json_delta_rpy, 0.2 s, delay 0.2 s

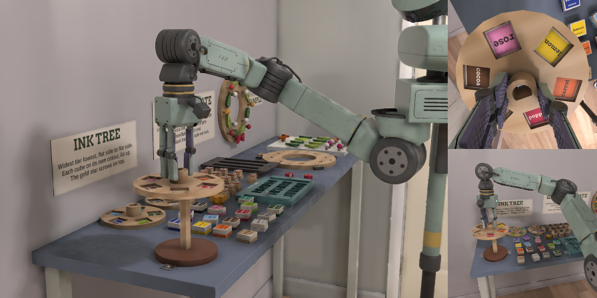R 695 226 190, 1 1 -100, -62 -78 -1, 36. Camera 445 1316 450, 14 -97 -19, -99 -14 0

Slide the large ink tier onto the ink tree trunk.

{"arm": {"position": {"x": -0.5, "y": -0.3, "z": -9.8}, "grip": 0.15}}
